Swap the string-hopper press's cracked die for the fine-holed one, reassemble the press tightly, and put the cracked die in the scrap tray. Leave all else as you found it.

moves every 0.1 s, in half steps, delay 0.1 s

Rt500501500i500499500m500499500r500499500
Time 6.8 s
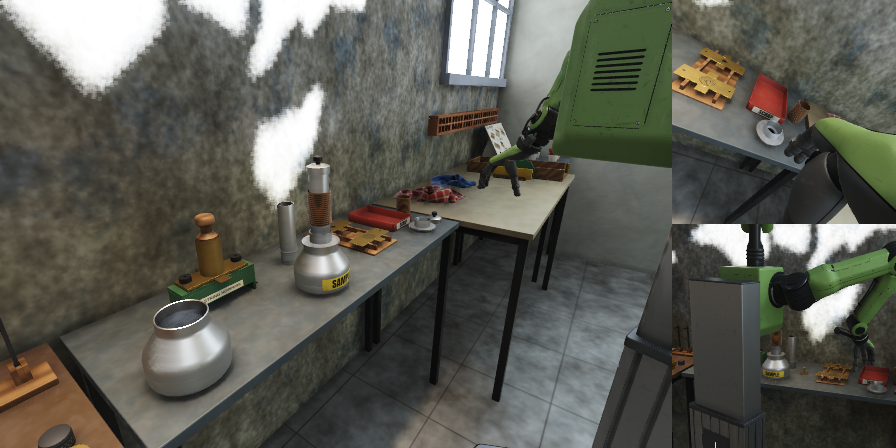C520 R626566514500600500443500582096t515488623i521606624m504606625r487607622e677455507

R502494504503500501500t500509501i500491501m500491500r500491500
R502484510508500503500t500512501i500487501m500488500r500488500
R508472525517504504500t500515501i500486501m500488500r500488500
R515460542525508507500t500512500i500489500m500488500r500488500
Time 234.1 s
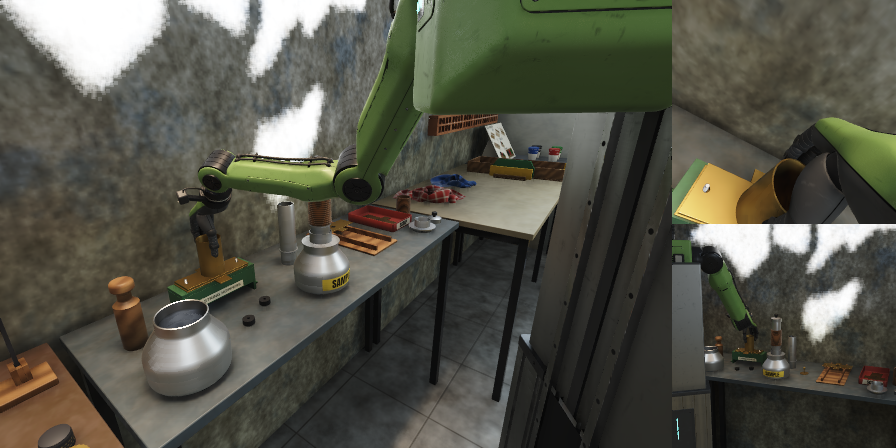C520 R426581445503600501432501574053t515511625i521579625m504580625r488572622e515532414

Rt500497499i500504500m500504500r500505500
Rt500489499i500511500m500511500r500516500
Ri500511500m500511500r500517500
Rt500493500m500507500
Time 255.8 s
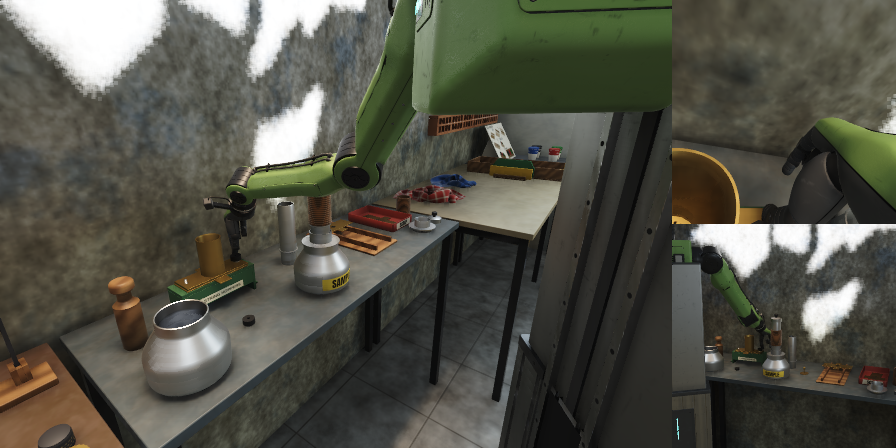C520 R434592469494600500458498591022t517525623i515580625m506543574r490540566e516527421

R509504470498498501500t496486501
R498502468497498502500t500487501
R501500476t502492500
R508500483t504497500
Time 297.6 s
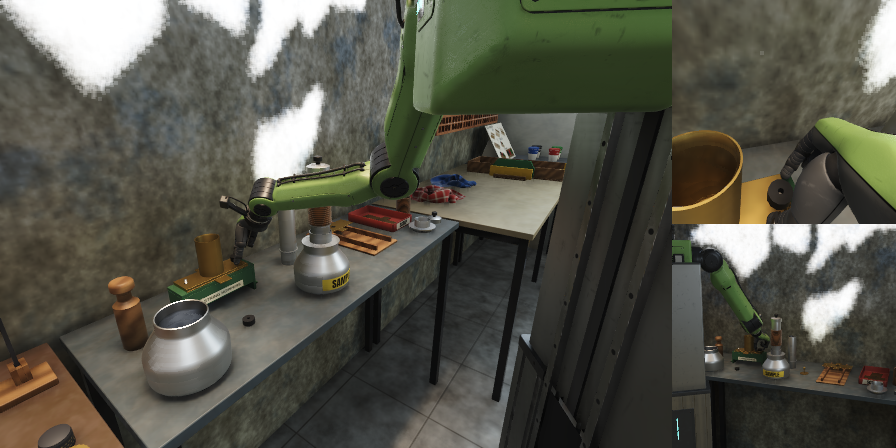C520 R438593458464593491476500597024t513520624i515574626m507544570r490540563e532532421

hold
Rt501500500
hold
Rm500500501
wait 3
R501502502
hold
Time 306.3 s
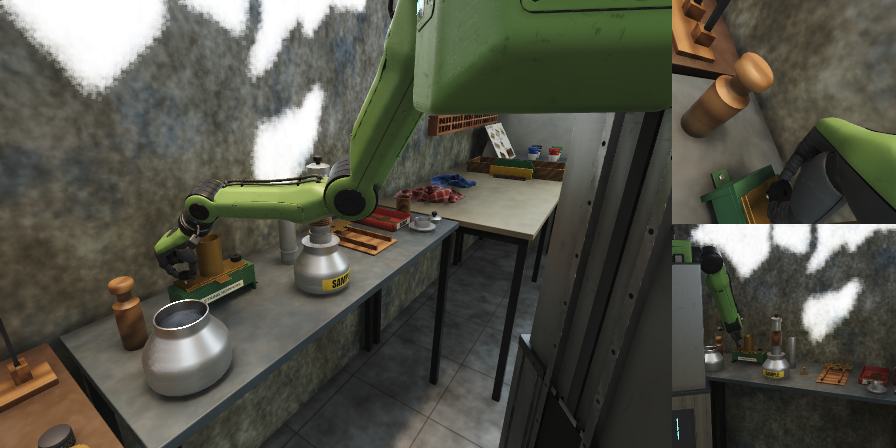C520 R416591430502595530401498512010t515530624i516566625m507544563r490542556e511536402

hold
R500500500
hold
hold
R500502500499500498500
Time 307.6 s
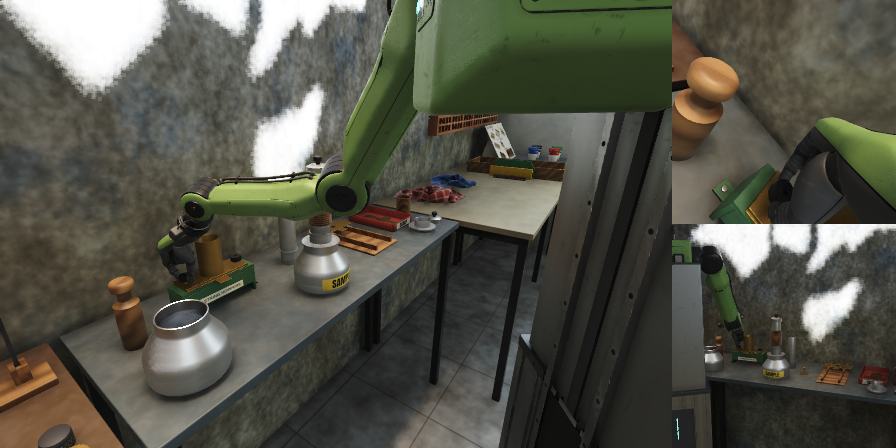C520 R416592430504600509410500543010t515530624i516566625m507544563r490542556e508534403

R502500503486524507500
R501496502493514504500
R501492502t503511497i501489497m500501500r500501500
hold
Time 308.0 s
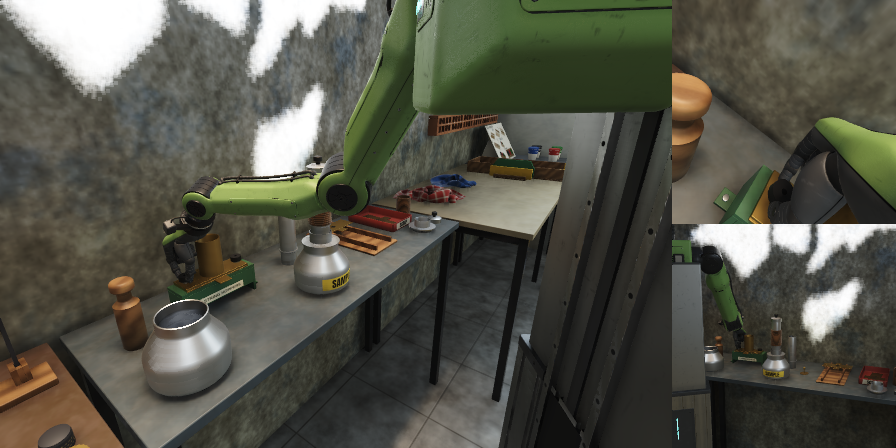C520 R416592431500600500418500557010t515530624i516566625m507544563r490542556e508534404

hold
hold
R500498500
R499502503t501508498i501492498
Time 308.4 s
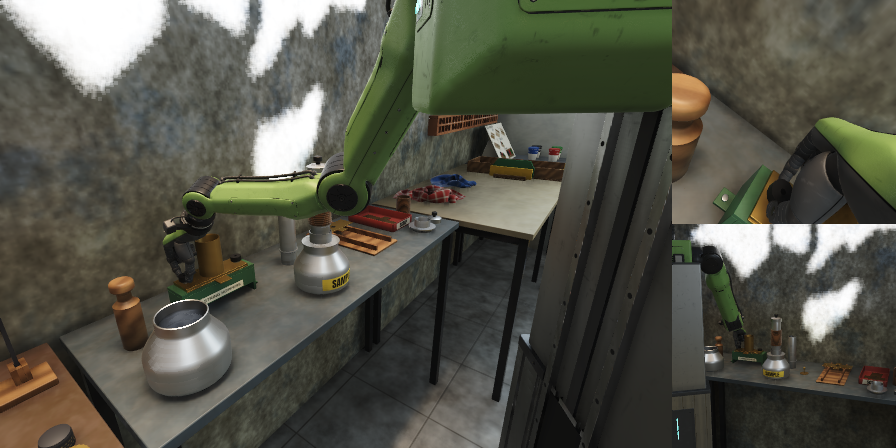C520 R416592431500600500418500557011t516529624i516566625m507545563r490543556e508534404

Rt500503499i500497499
Rt499500500i500501500
Rt500498500i500503500
Rt500497500i500504500
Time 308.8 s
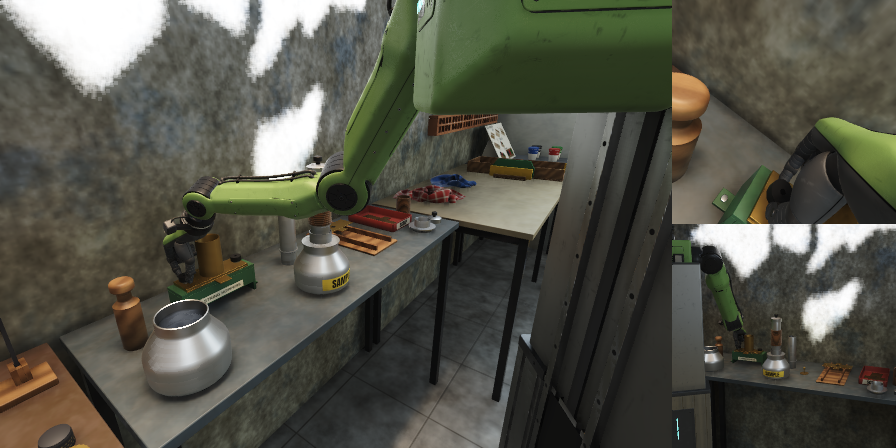C520 R415592431500600500418500557013t516528624i516566625m507545563r490543556e508534404

Rt500497500i500504500
Ri500501500
Rt500497500i500501500m500499504r500499503
R499500498502498499500t499494500i499504500m500499506r500498506
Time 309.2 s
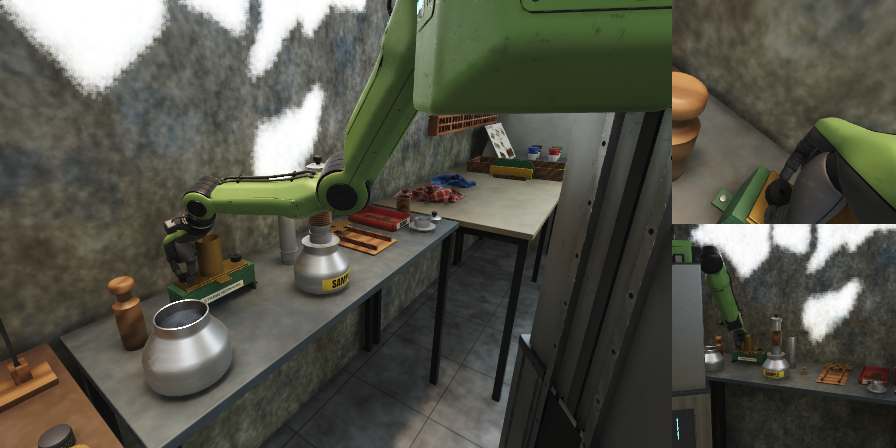C520 R416592431500600500418500557018t516524624i516570625m507545563r490543556e508534404

R498502501505490497500t499489500i499510500m499500506r500497507
R496502505510484493500m499500506r500499506
R493504512512480492500m500500505
R491504515513482494500r500500502
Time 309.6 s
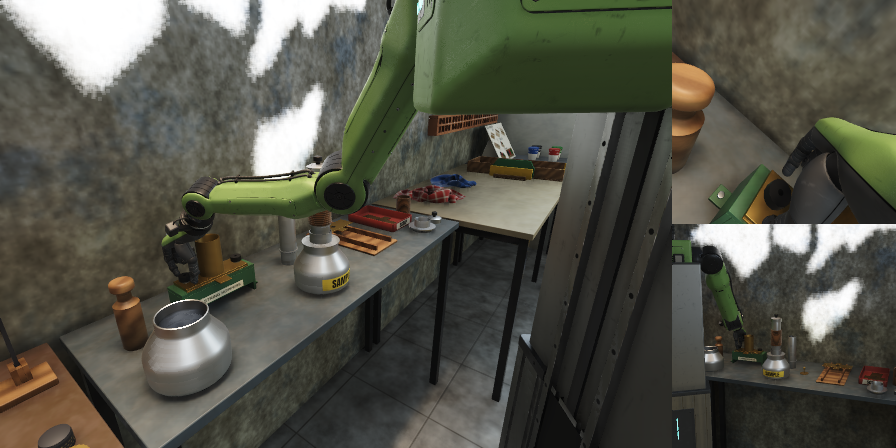C520 R415593432503600505413500550032t515514624i515579625m506544571r490540564e507533404

R493502512509488496500i500501501m500500502
Rr500500501
hold
hold
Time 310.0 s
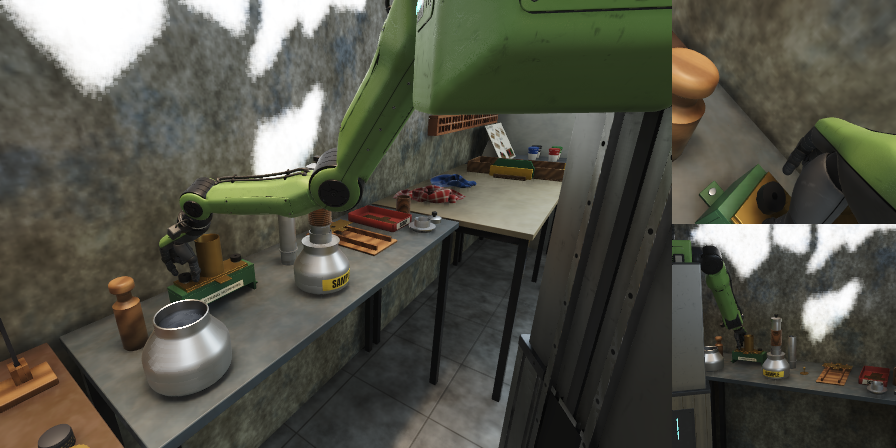C520 R414593434505599511410500543034t515513624i515580626m506544574r490541566e505532404

hold
R493498497500500500500
R486496493498500501500
R482496488
R483496485498498501500
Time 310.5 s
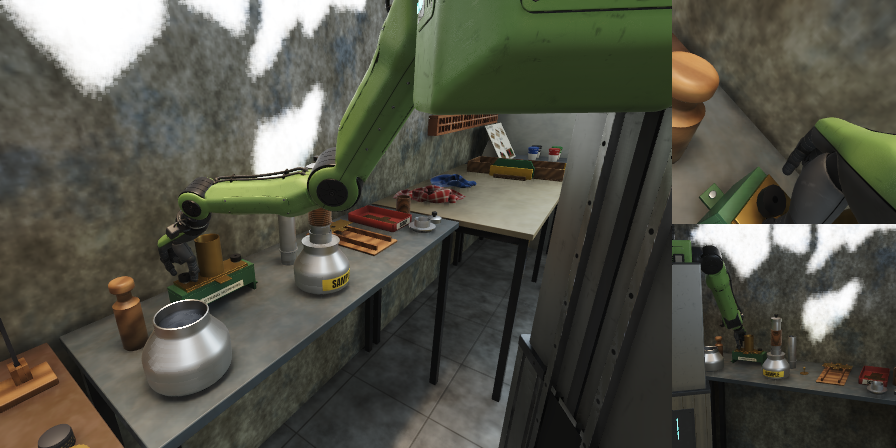C520 R413593434505599510410500543034t515513624i515580626m506544574r490541566e504532404

R480498484498498501500
R475500488497498499500t501504501
R472500497
R471500507t502507500
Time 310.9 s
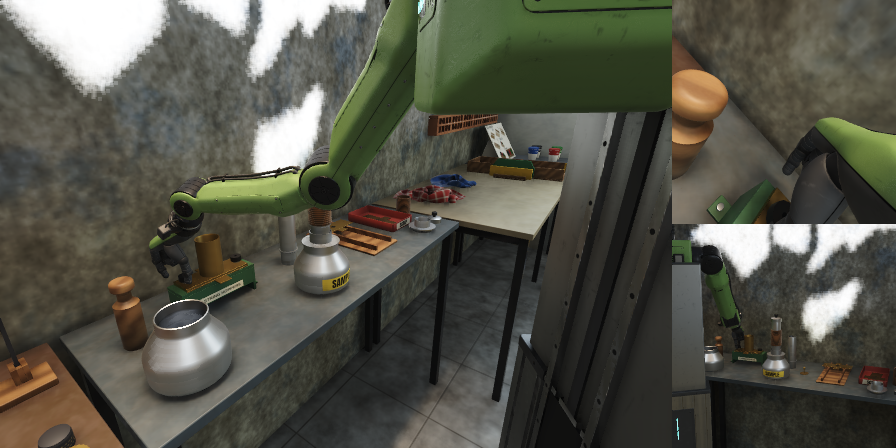C520 R409593431505600508409501542039t514508624i515580626m506544574r490541566e500530402

R476500518t501509500
R484500527501502502500t499511500
R497500533503502501500t496510499
R509500532504502499500t493507499
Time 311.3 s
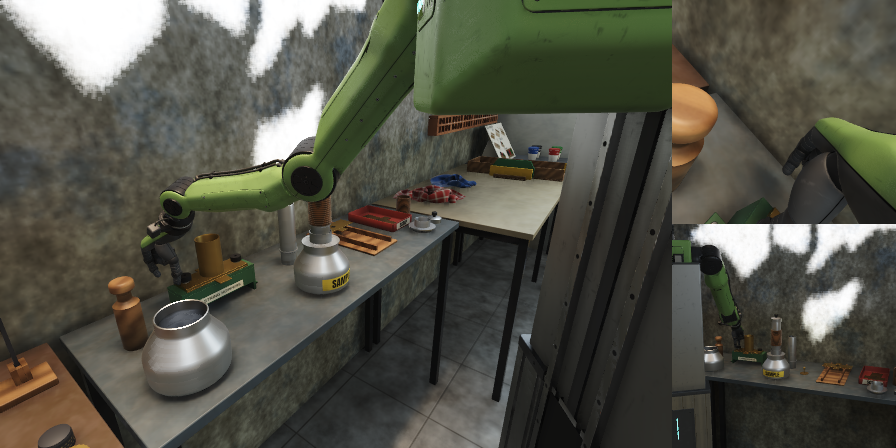C520 R404592433504600508410501543035t521512625i515580626m506544574r490541566e494526402

R522502526t491502499
R529504515503500498500t492497500
R533506503t494493500
R531504492502500499500t496490501
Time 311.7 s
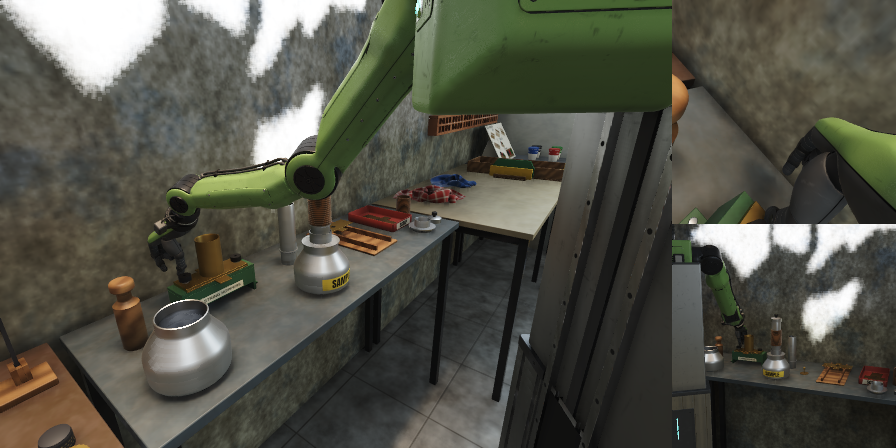C520 R407592438505599511410500544023t514524623i515580626m506544574r490541566e496527404

R527504482500500500500t499488501
R520504475498500501500t502487501
R506504470497498499500t505489501
R493500471496498501500t507493501
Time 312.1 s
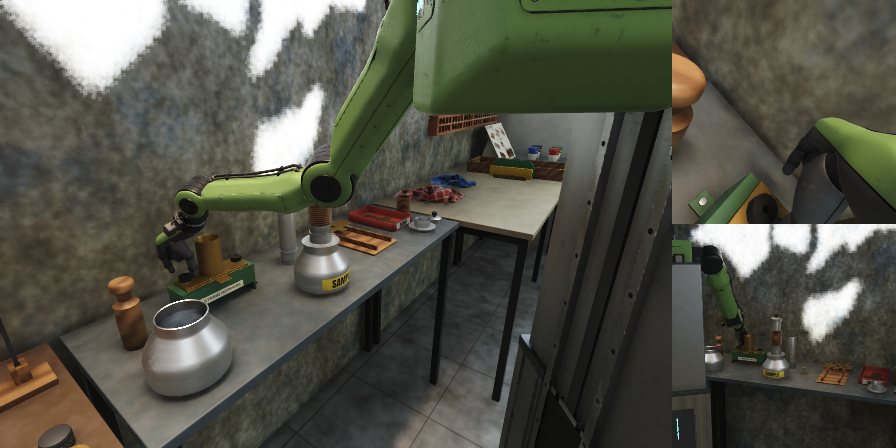C520 R412592435505599511410500543032t508515624i515580626m506544574r490541566e502531404

R481498479t504500500
R475500488498498501500t503503500
R474500500t501504500
R475500509500500500500t501506500
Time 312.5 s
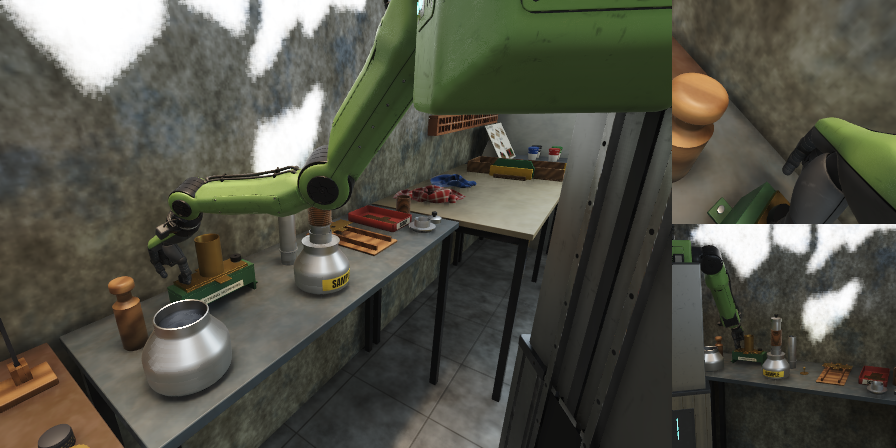C520 R409593430504600508409500542040t514507624i515580626m506544574r490541566e500530402

R479500519t500509500
R485500524502502499500t498510500
R496502531503502501500t496511500
R507502533504502499500t493509500
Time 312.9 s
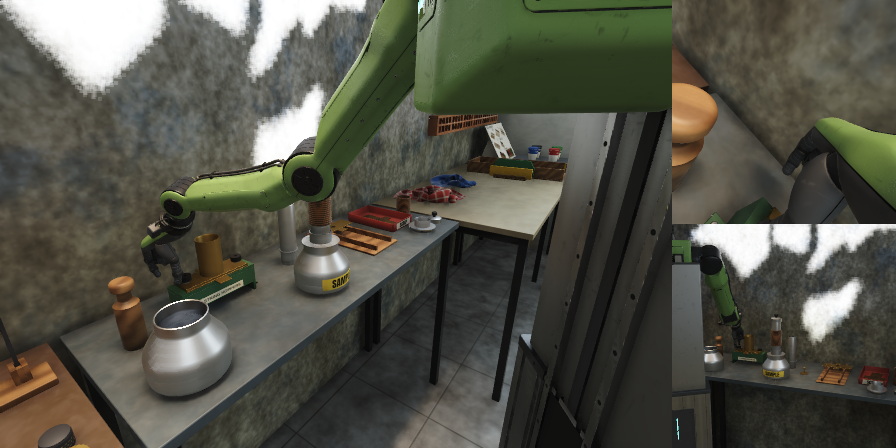C520 R404592432505600508409501543037t521510625i515580626m506544574r490541566e494526402

R521502529t490505499
R530504516503500498500t490499499
R533506503t492495500
R531504492502500499500t495491501
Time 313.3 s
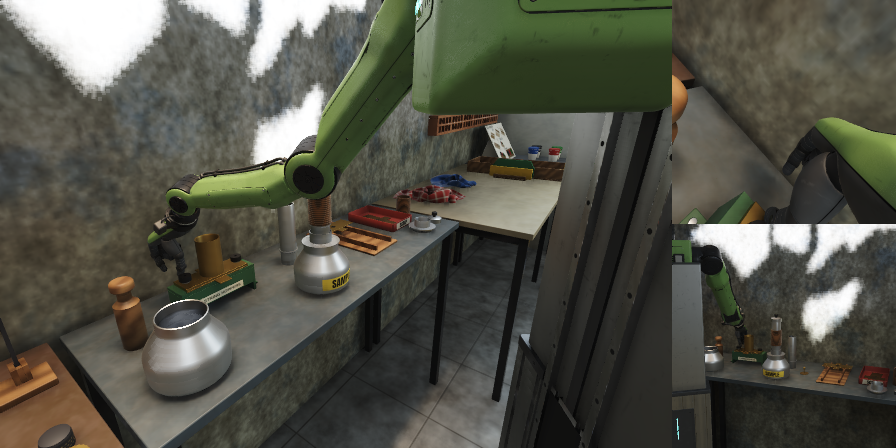C520 R407592438505599511410500544023t513524623i515580626m506544574r490541566e498528405

R527504482500500500500t499489501
R520504475t502488501
R506502470497498499500t505489501
R493500471496498501500t507492501
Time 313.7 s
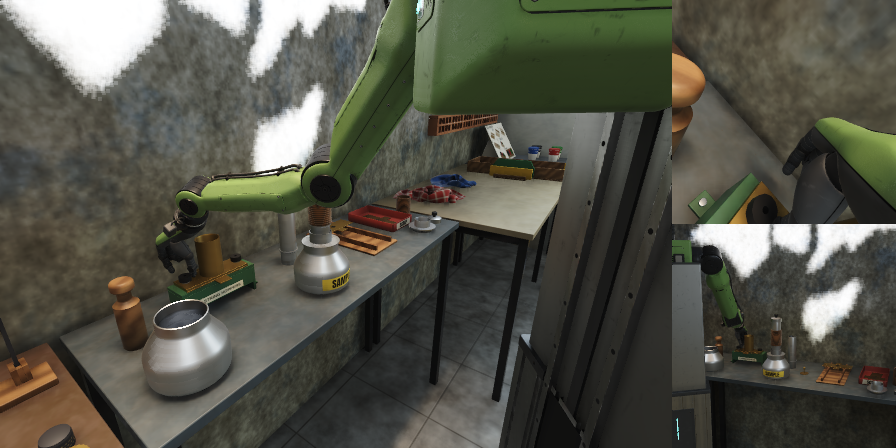C520 R412593436505599511410499543031t507516624i515580626m506544574r490541566e502531404

R480500477t506497500
R476502485497498499500t505501500
R475500498t502504500
R476500511500500500500t501506500
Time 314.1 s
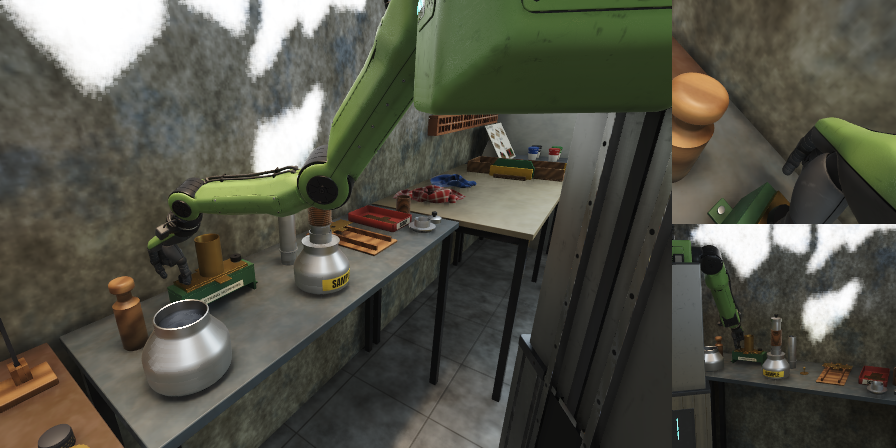C520 R409593430504600508409501542040t515507624i515580626m506544574r490541566e499530402

R482500519t499506500
R488500525503502501500t498508500
R498500530t495509500
R507502533504502499500t492508499
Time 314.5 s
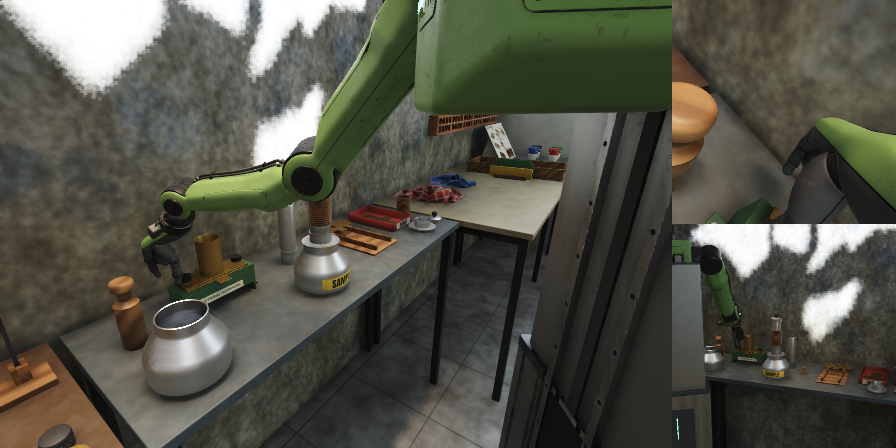C520 R404593433504600508410500543037t523511625i515580626m506544574r490541566e494526403

R521504529t489505499
R531506518503500498500t488499499
R534506501t491495500
R531504489t495491501
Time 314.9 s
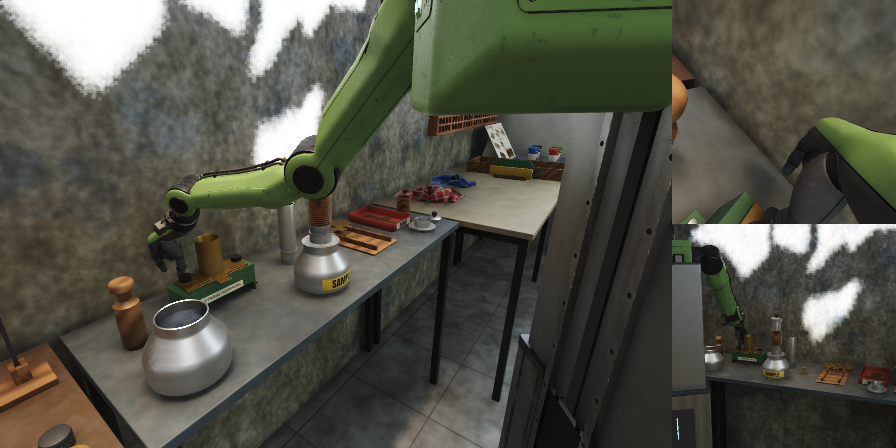C520 R407592438505599510410500544024t514523623i515580626m506544574r490541566e496527404

R526504481t499490501
R515500476498500501500t502492501
R503500472496498501500t504493501
R490500473t505496500
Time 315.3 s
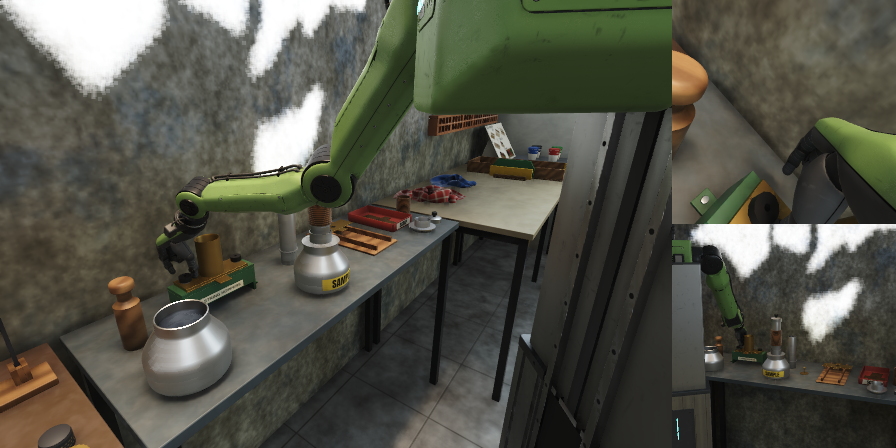C520 R412593434505599510410500544035t509512624i515580626m506544574r490541566e503531404

R481500479497498502500t505499500
R477500486498498501500t504501500
R473500499t504504500
R473500510t503505500
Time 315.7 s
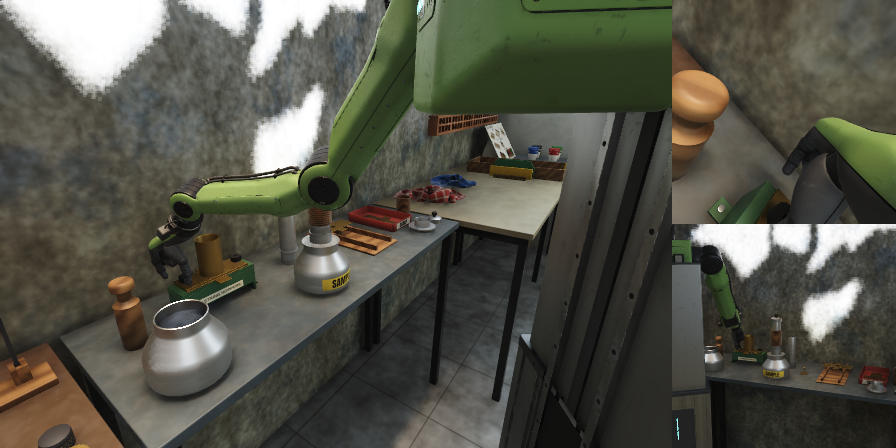C520 R409593431504600508409500542040t514508624i515580626m506544574r490541566e500530402

R479500519t501507500
R486500526503502501500t499509500
R498500530t496510500
R509502532503502498500t493508500
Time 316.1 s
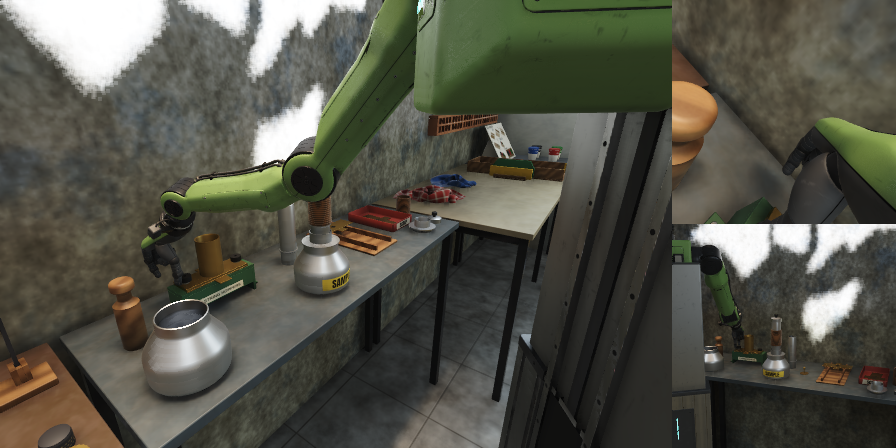C520 R404593433504600508409500542038t522509624i515580626m506544574r490541566e494526402

R520504527503502498500t490505500
R531506518503500498500t488499500
R535506503t490495500
R532506491502500499500t494491500
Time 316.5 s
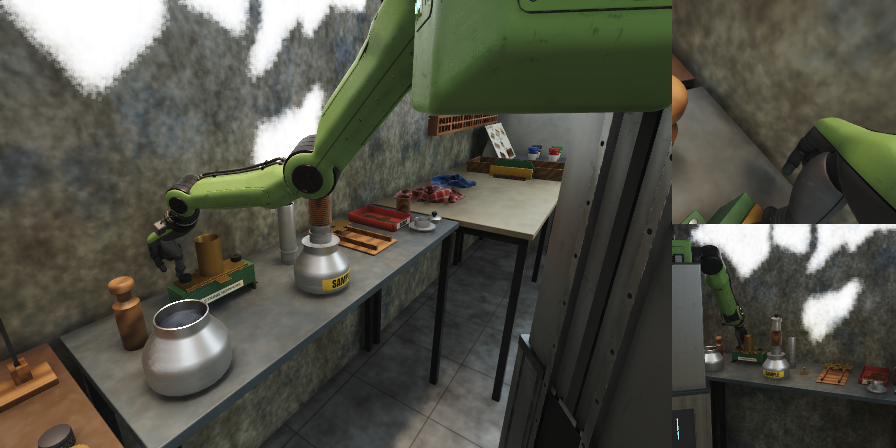C520 R407592438505599511410500544024t514524624i515580626m506544574r490541566e498528405

R526504481500500500500t498489500
R520502475t502489501
R518502481t504490501
R518500491500500500500t506493501
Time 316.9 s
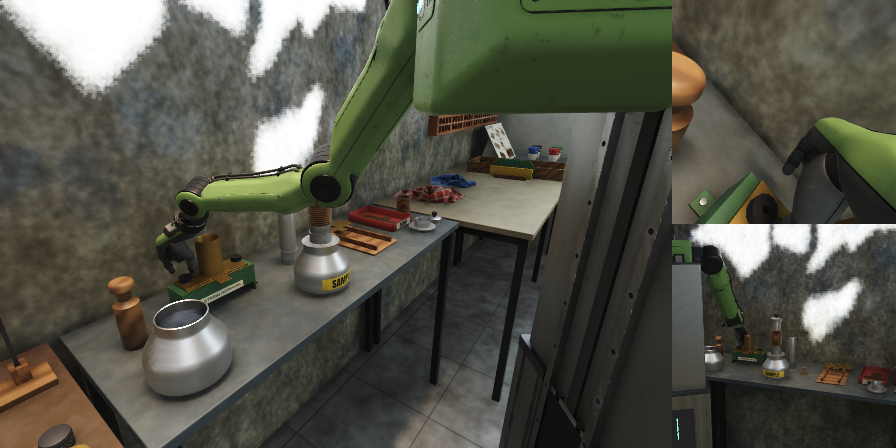C520 R412593436505599511410500543032t508515623i515580626m506544574r490541566e502531404

R513500498t504499500
Rt503503500
hold
Rt501503500
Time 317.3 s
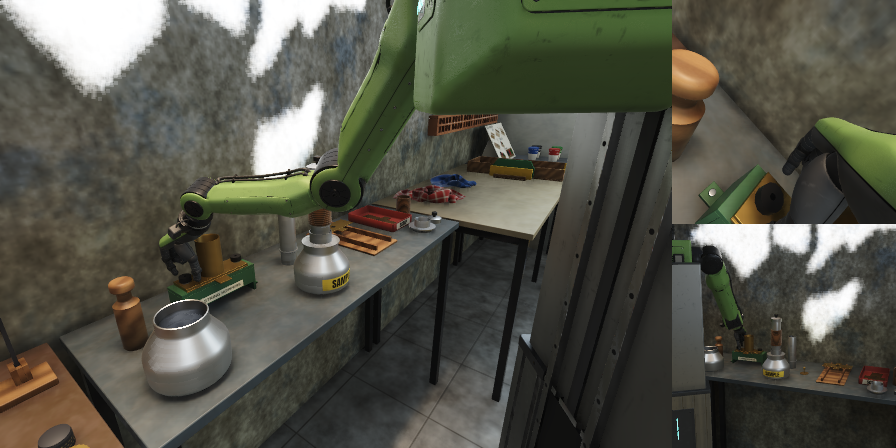C520 R414593434504599511410499543035t515512624i515580626m506544574r490541566e505532404

hold
R493500497
R488500493497500499500
R484500487
R482500483498498501500
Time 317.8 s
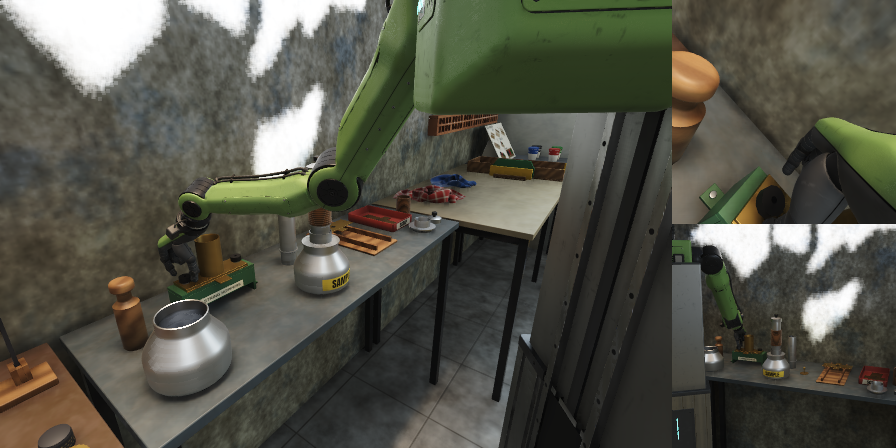C520 R413593434505599510410500543034t515513624i515580626m506544574r490541566e504532404

R477500484498498501500
R473498489498498501500t502503500
R471498500t502504500
R472500509t502507500
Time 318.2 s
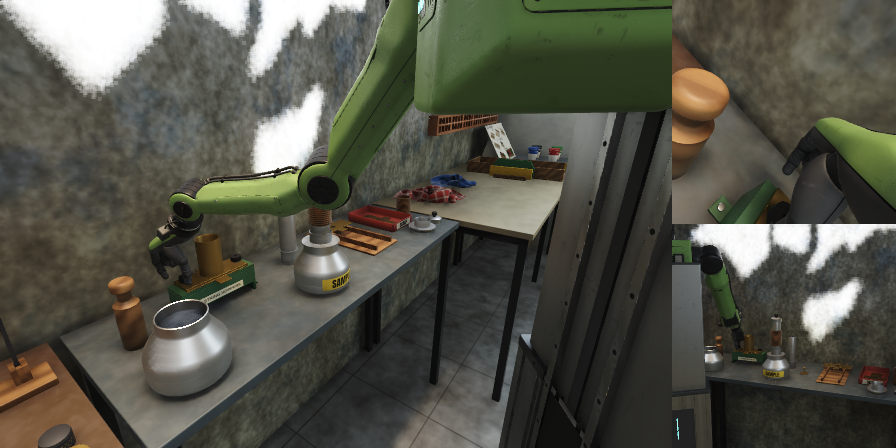C520 R409593431504600508409501542039t514509624i515580626m506544574r490541566e500530402

R476500518t500508500
R486500526503502501500t498510500
R498500530t496509500
R509502532503502498500t492506500
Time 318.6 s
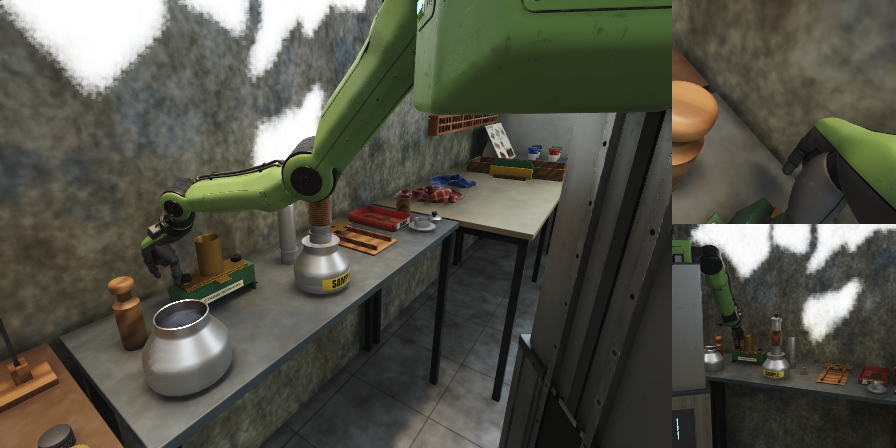C520 R404593433504600508409500542035t521512625i515580626m506544574r490541566e494526402

R520502527503502498500
R528504517t490497500
R533506503502500499500t493493500
R532504491t495491500
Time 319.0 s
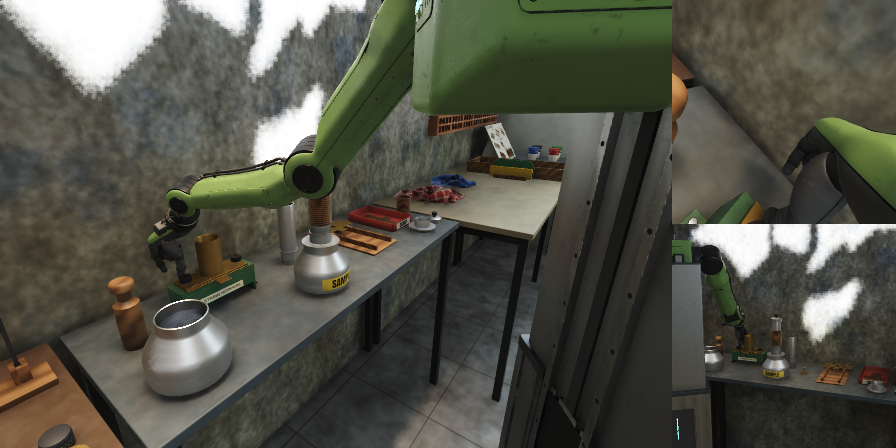C520 R406593438505599510410500544024t515523624i515580626m506544574r490541566e496527404

R528504481t499489500
R519502474t502489500
R505502471497498499500t504490500
R491500472497498502500t506494501
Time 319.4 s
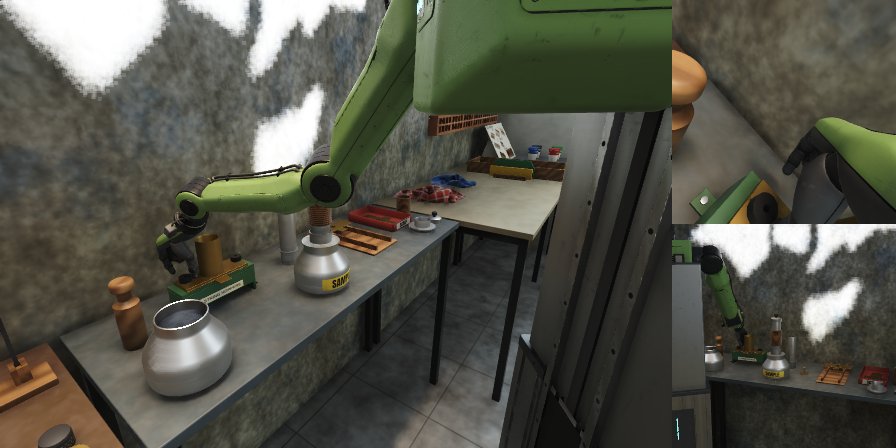C520 R412593435505599510410500544033t508514624i515580626m506544574r490541566e502531404

R481500479497498502500t505497501
R475500488t505501501
R474500500t502504500
R475500509500500500500t501507500
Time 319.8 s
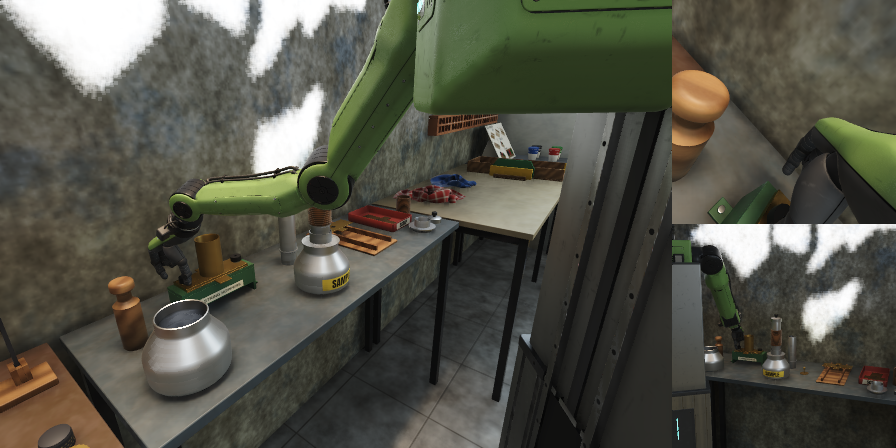C520 R409593431504600508409500542041t515506625i515580626m506544574r490541566e500530402

R480500518t499508500
R484500523t497510500
R485500524502500499500t495511499
R486502519t493509499
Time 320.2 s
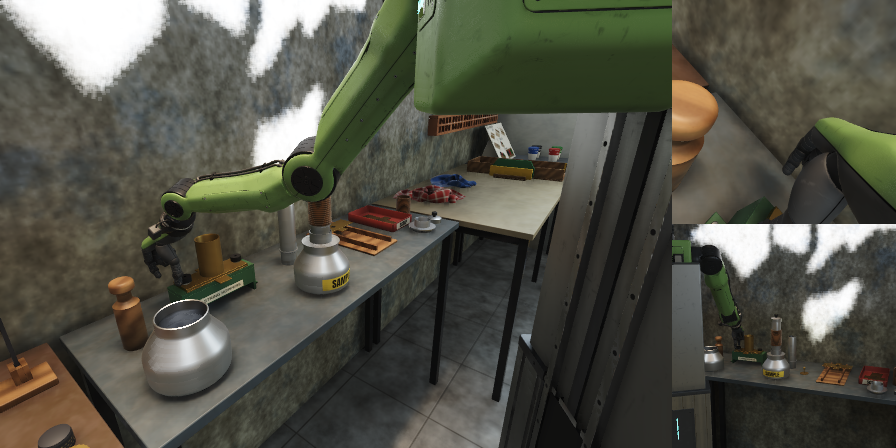C520 R404593433504600508409500543038t521509625i515580626m506544574r490541566e494526402

R492502498500498500500t492505499
R499500477498498501500t497499500
R510498467498498501500t500496501
R518500469498498501500t502495501
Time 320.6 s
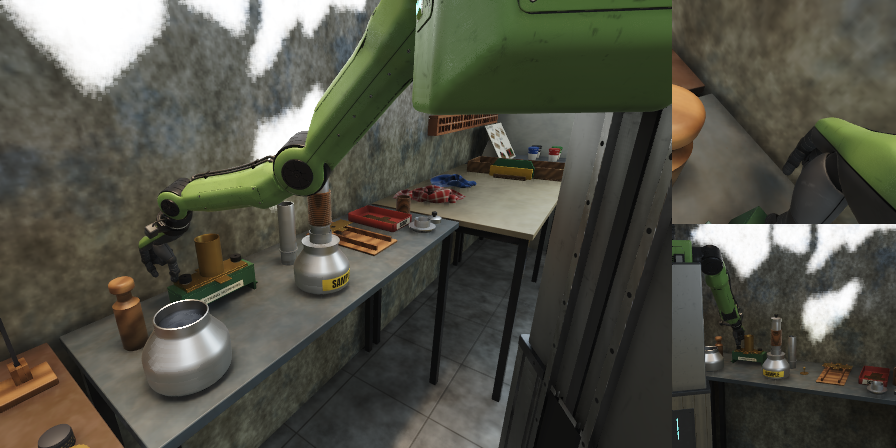C520 R402593433504600508409501542029t513518624i515580626m506544574r490541566e491525402

R526502478
R530502488
R532500498502502499500
R531500504t500505500i500495500
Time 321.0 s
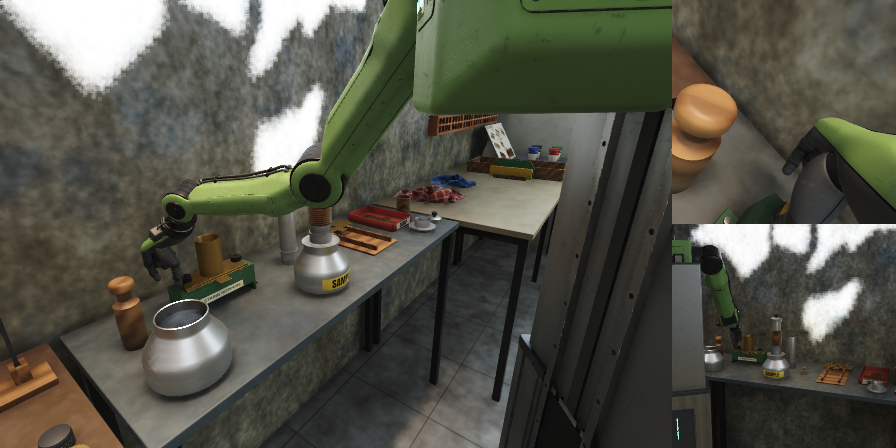C520 R407593428504600507409500541034t515514625i515580626m506544574r490541566e499530401

R523500506508494497500t500505499
R517500503511484495500t500512498i501489498m500500498r500500498
R514500503517474493500t500503499i500496499m500499500r501500500
R513500501522468493500t500499500i500501500m500500501
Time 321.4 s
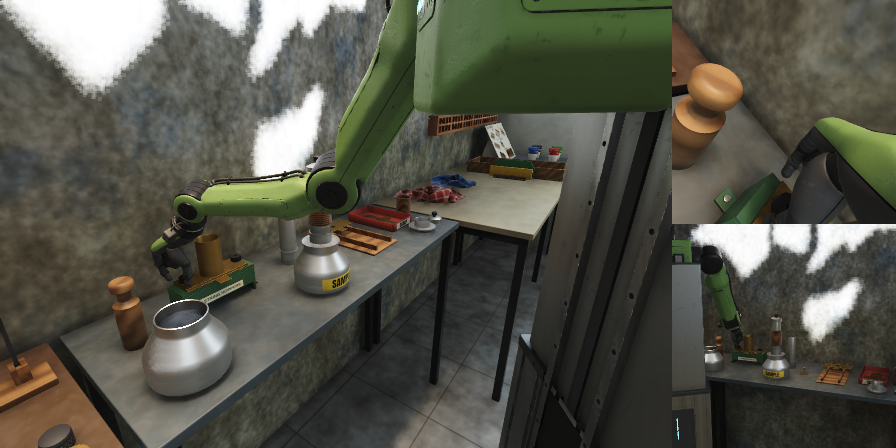C520 R413593429505599513406500535022t515521624i515572625m506544573r490541565e505533402

R511500502524464494500t499496501
R509500499524464496500r500500501
R508502497525464498500
R507504496525464498500
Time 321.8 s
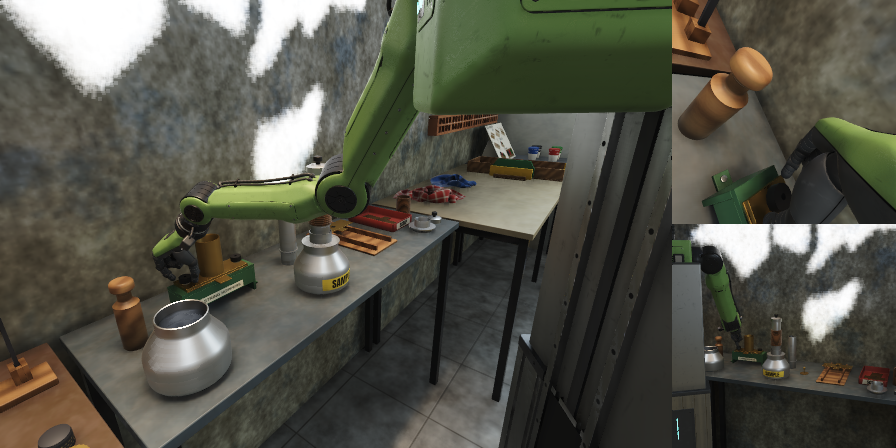C520 R415593430503595532401500510026t515518624i515575625m506544574r490541566e509535401

R504502495524466501500
R504502495523472502500
R502500496518478502500
R502502496513484501500t500505500i500496500
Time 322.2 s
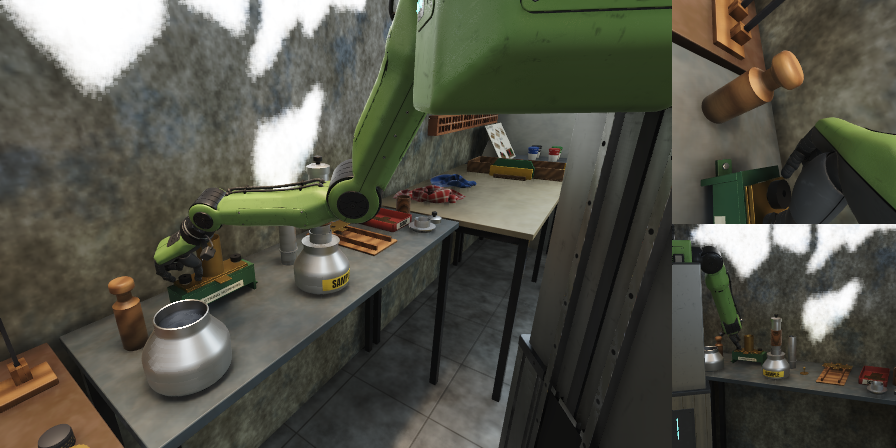C520 R416593430495589546401500489027t515518624i515575625m506544574r490541566e513537401

Rt500513500i500488500
Rt500513500
R500500500500500500500t500505500i500494500
Rt501506498i501494498m500500499r500500499
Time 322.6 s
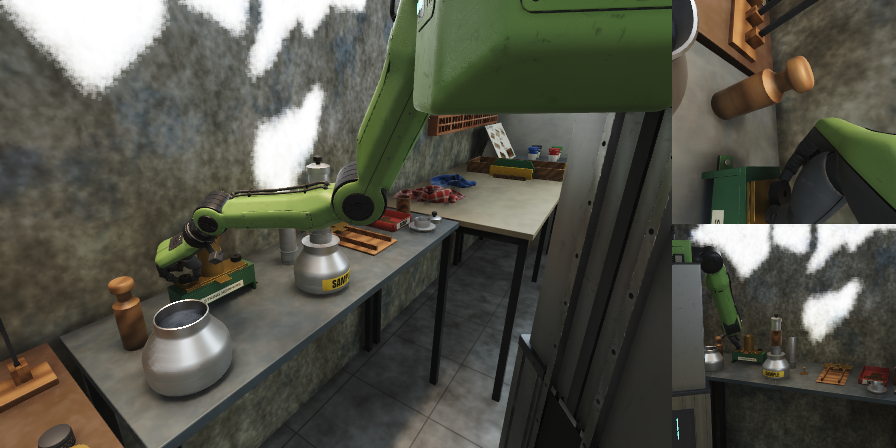C520 R416593430491586550402500482014t515527625i515567626m506544574r490541566e514537401

Rt501515495i502486495m500500497r500500497
Rt502522492i503479492
Rt502521493m500500497r500500497
R500498500498502501500t502522493i504479493m500500497r500500497
R498498501493510500500m500500497
R497498502484520498500m500500497r500500497
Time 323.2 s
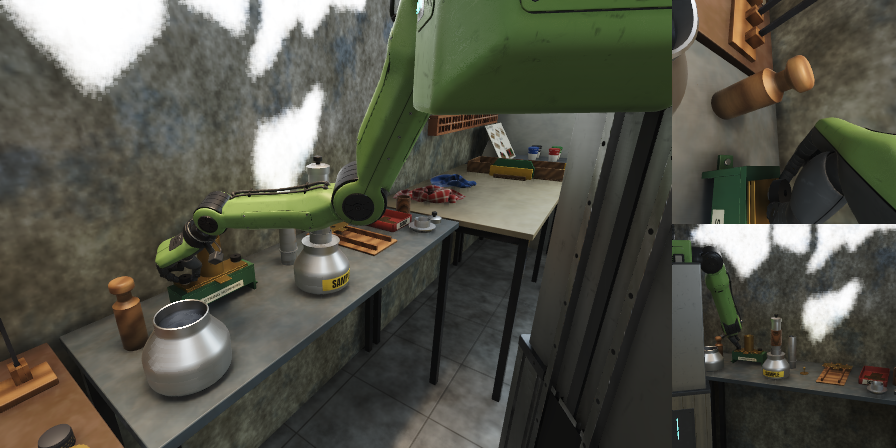C520 R416594430491586550402500482011t515529624i515566625m506544570r490541562e514537401

R497498502477530498500
R498498504475534498500t501519494i501481494m500500497r500500497
R498498504474536500500t502516495i501485495m500500497
R498496504475538502500m500500497r500501498
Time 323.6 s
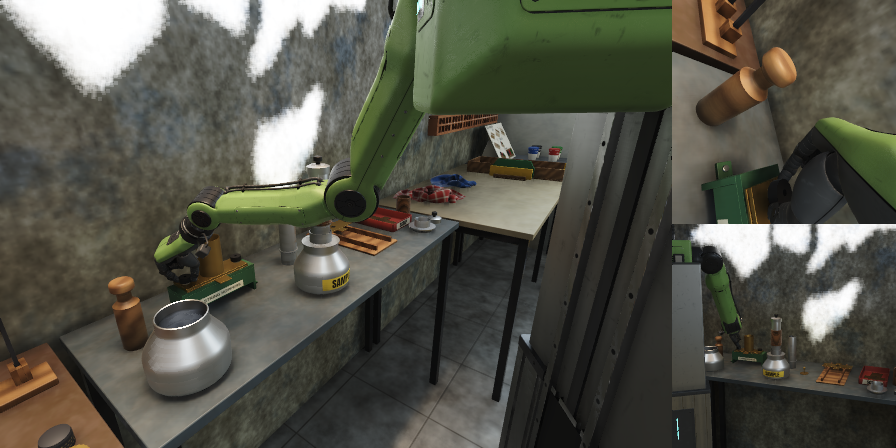C520 R415593430501594535400500504011t514529624i516565625m506544566r490541558e510535401

R499496506476538504500t504517495m500500497
R499498506477538505500t504518495i502484495m500501498r499501499
R501498504478538507500r499501499
R501498504478538507500t504519494i502484495
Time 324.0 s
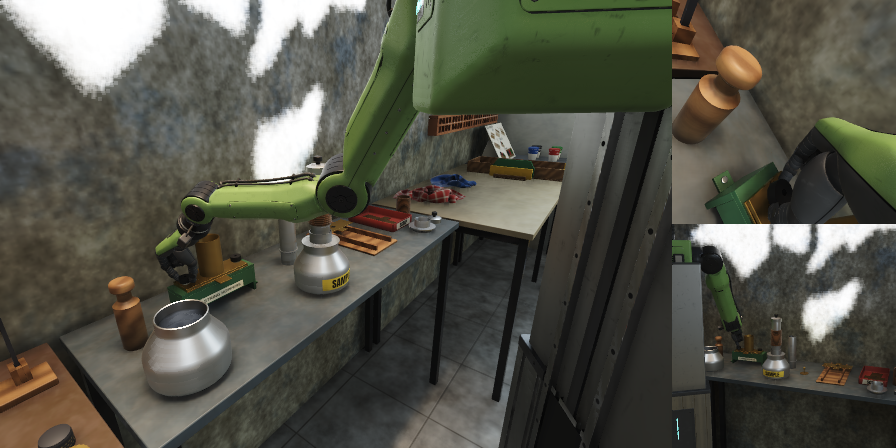C520 R415593431506598517405500531012t514528624i516565625m506545563r490542557e507534403

R502498503481534508500i502483495r500501499
R502498503486526507500t504519494
R501498502492514505500
R501498502497506502500t504520494i503482494
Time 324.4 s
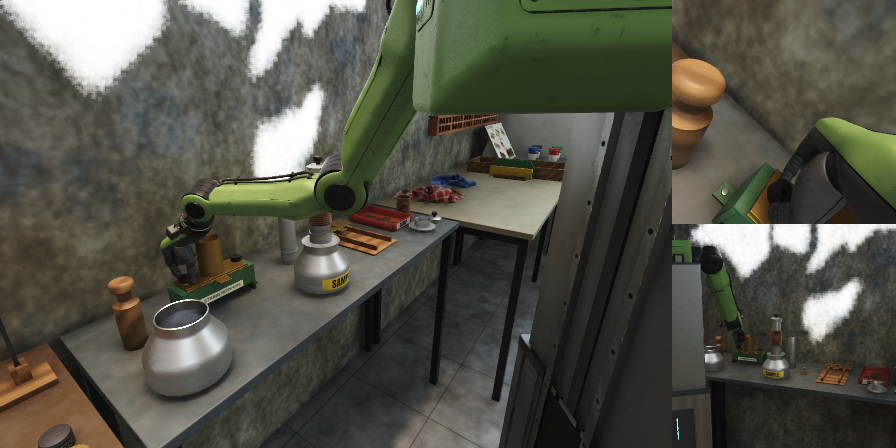C520 R415593431503600504414500551011t515529624i515565625m506545563r490543556e507534403

Rt504521493i503481493
hold
Rt502516495i502485495
Rt501506499i501495499
Rt500499500i500501500
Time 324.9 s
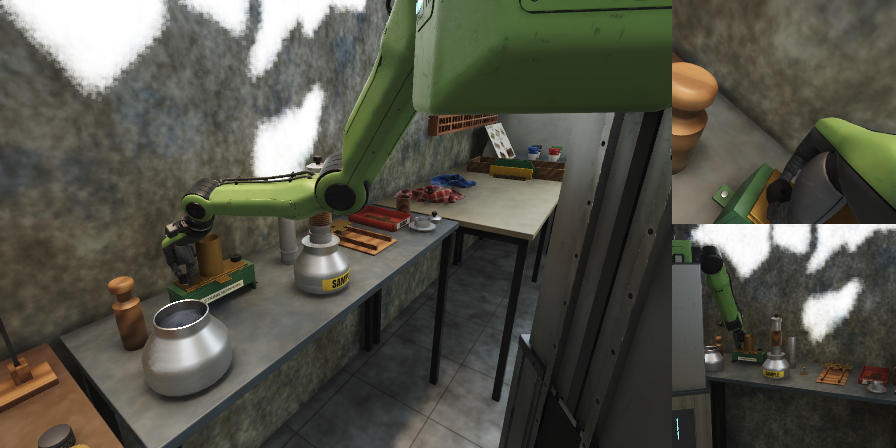C520 R416593431502600503415500552014t515527624i515566625m506545563r490543556e507534404

Rt500498500i500502500
Rt500497500i500503500
Rt500496500i500504500
Rt500494500i500506500m500499505r500498504
Rt500496500m500499506r500499505
Rm500500506r500500506
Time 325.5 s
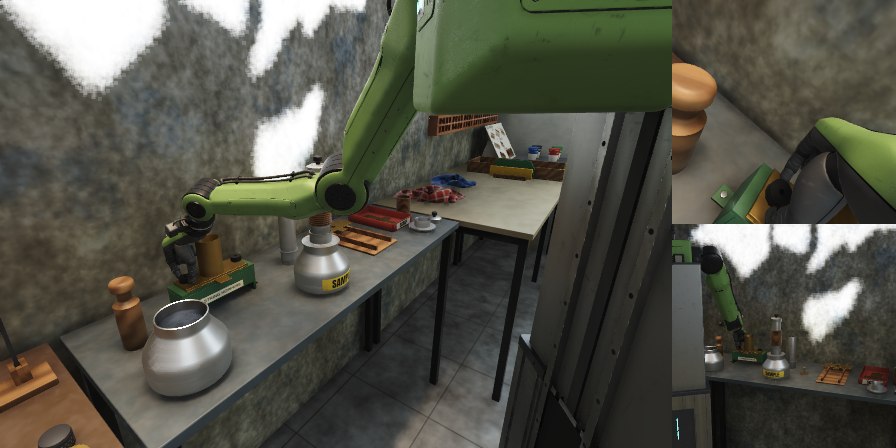C520 R416593431502600503415500552021t515522624i515571625m506544566r490542558e507533404

Rm500500506r500499506
R501500497502498499500m500500505
R501500497507488496500r500499503
R498500497513478494500m500500502
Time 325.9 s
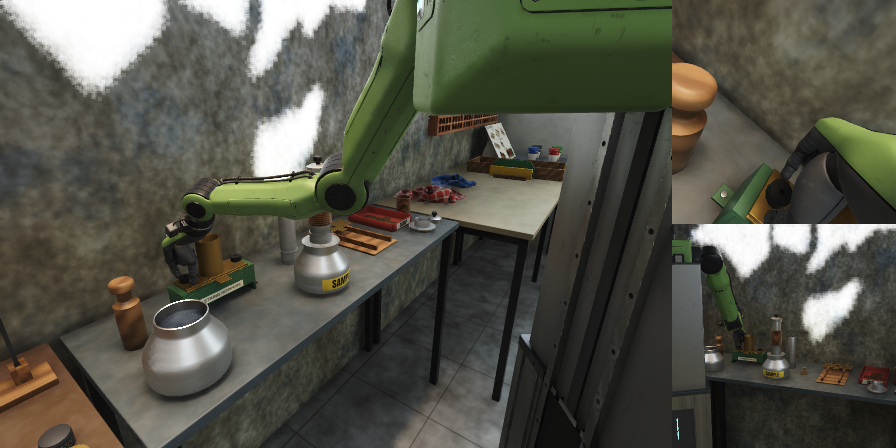C520 R416593431502600503414500552023t515521624i515573625m506544572r490541564e507534403

R498500497517468493500r500500501
R498502494521464491500
R501502494523462492500
R501500494524462494500
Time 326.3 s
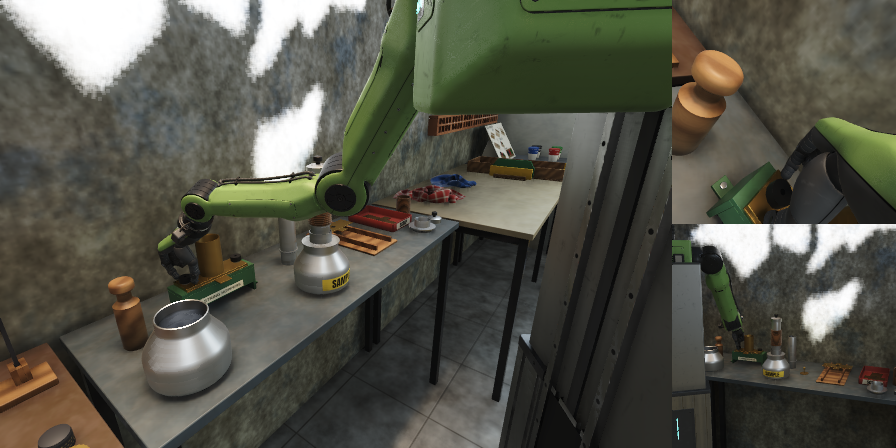C520 R415593431506599516406500533023t515521624i515573625m506544574r490541566e507534403

R501500494524462496500
R501500494525462498500
R501502494526464500500
R504504495524466501500
